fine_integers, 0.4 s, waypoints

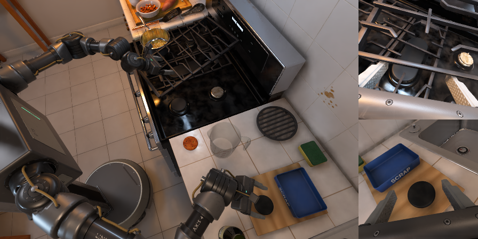R 555 -696 993, 42 -70 -58, -86 -52 0, 88. L 736 37 1008, 79 -15 -59, -17 -99 3, 110. Base. Camera 340 -590 1767, 26 40 -88, 73 -67 -9
55462,-69577,99335,21348,-12042,11055,8775,73553,3667,100808,27027,-2030,13697,11000,0,0,0

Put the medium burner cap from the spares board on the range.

55984,-71025,96480,21335,-12060,11108,8775,73038,4006,101861,26323,-2265,15074,11000,1,0,-1
